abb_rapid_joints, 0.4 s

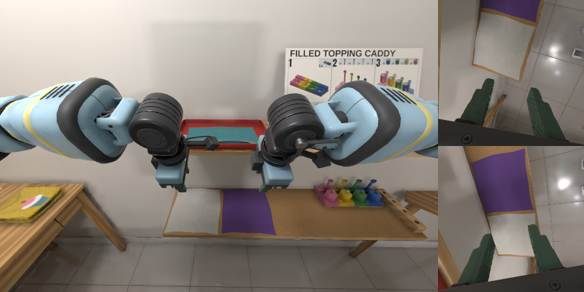R joints 113 36 -88 125 -91 91 -1, 374 -118 411, 31 0 -95, -95 0 -31, 44. L joints 115 32 -90 123 90 -90 0, 374 97 411, 30 0 -95, -95 0 -30, 44. Torso joints 519. Base. Head 0 35. Camera 97 0 711, 82 0 -57, 0 -100 0
T_ROB_R: MoveAbsJ [113.2,36.1,-88.4,125.0,-90.6,91.3,-1.0], vmax, fine, tool0;
T_ROB_R: g_MoveTo 44.0;
T_ROB_L: MoveAbsJ [114.6,32.3,-89.8,122.7,90.4,-90.1,0.2], vmax, fine, tool0;
T_ROB_L: g_MoveTo 44.0;
Set_torso [519.1];
Set_base [0.0,0.0,0.0];
Set_head [0.0,34.5];

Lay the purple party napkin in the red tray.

T_ROB_R: MoveAbsJ [108.1,36.1,-91.9,125.7,-94.4,88.5,-0.2], vmax, fine, tool0;
T_ROB_L: MoveAbsJ [109.2,32.1,-93.0,123.5,86.6,-87.6,1.3], vmax, fine, tool0;
Set_base [0.0,-0.2,0.0];
